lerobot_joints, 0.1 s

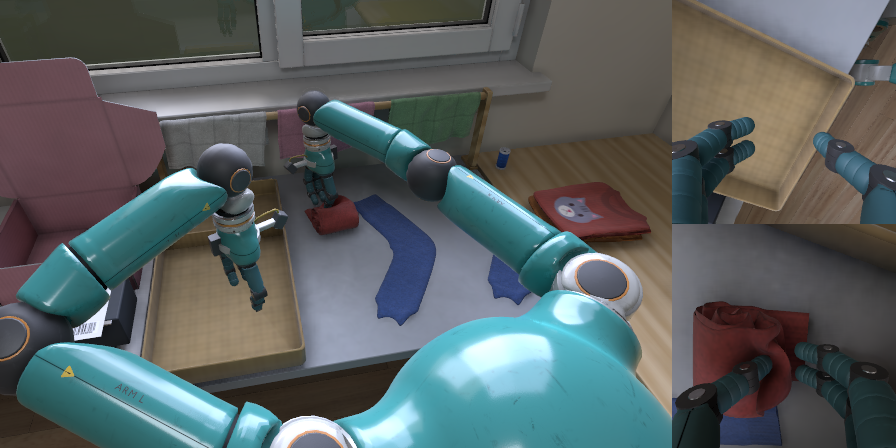R joints 128 29 -71 23 88 -102 21, 696 -129 37, -9 -2 -100, 100 2 -9, 20, tips 0 -19 146, 12 18 147, -12 18 147. L joints 135 74 -70 115 -66 100 -105, 446 160 138, -1 0 -100, -100 0 1, 52, tips 0 35 145, 12 -34 146, -12 -34 147. Torso joints 262. Base. Camera -66 301 721, 64 -39 -65, -52 -85 0
{"right_j1.pos": 128.3, "right_j2.pos": 29.0, "right_j3.pos": -71.4, "right_j4.pos": 22.9, "right_j5.pos": 88.0, "right_j6.pos": -101.6, "right_j7.pos": 20.9, "right_grip.pos": 16, "right_thumb_x.pos": 0.0, "right_thumb_y.pos": -19.3, "right_thumb_z.pos": 146.0, "right_index_x.pos": 11.5, "right_index_y.pos": 17.7, "right_index_z.pos": 146.7, "right_middle_x.pos": -11.5, "right_middle_y.pos": 17.6, "right_middle_z.pos": 146.6, "left_j1.pos": 134.7, "left_j2.pos": 74.1, "left_j3.pos": -69.9, "left_j4.pos": 115.4, "left_j5.pos": -66.2, "left_j6.pos": 99.9, "left_j7.pos": -105.2, "left_grip.pos": 41, "left_thumb_x.pos": 0.0, "left_thumb_y.pos": 35.1, "left_thumb_z.pos": 145.4, "left_index_x.pos": 11.5, "left_index_y.pos": -33.8, "left_index_z.pos": 146.4, "left_middle_x.pos": -11.5, "left_middle_y.pos": -33.8, "left_middle_z.pos": 146.6, "t1.pos": 262.5, "forward.pos": 0.0, "left.pos": 0.0, "turn_left.pos": 0.0}

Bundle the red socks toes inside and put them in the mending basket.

{"right_j1.pos": 128.7, "right_j2.pos": 28.2, "right_j3.pos": -71.5, "right_j4.pos": 20.9, "right_j5.pos": 87.9, "right_j6.pos": -101.7, "right_j7.pos": 19.8, "right_grip.pos": 20, "right_thumb_x.pos": 0.0, "right_thumb_y.pos": -22.3, "right_thumb_z.pos": 146.0, "right_index_x.pos": 11.5, "right_index_y.pos": 21.7, "right_index_z.pos": 146.7, "right_middle_x.pos": -11.5, "right_middle_y.pos": 21.5, "right_middle_z.pos": 146.7, "left_j1.pos": 134.7, "left_j2.pos": 74.1, "left_j3.pos": -69.9, "left_j4.pos": 115.4, "left_j5.pos": -66.2, "left_j6.pos": 99.8, "left_j7.pos": -105.2, "left_grip.pos": 41, "left_thumb_x.pos": 0.0, "left_thumb_y.pos": 35.3, "left_thumb_z.pos": 145.4, "left_index_x.pos": 11.5, "left_index_y.pos": -34.1, "left_index_z.pos": 146.4, "left_middle_x.pos": -11.5, "left_middle_y.pos": -34.1, "left_middle_z.pos": 146.7, "t1.pos": 262.5, "forward.pos": 0.0, "left.pos": -0.1, "turn_left.pos": 0.0}
